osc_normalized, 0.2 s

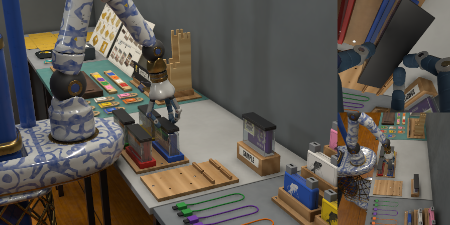R 381 -11 129, 14 -6 -99, 99 0 14, 34, tips 0 -35 146, 11 16 142, -12 16 142. Base. Camera -230 -1540 780, 35 87 -35, 92 -39 -4

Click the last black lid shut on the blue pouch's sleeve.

[0.012, -0.002, -0.023, 0.048, 0.144, 0.001, 0.73, 0.000, 0.000, 0.000, 0.000, 0.000, 0.000, 0.000, 0.000, 0.000, 0.000, 0.000, 0.000]
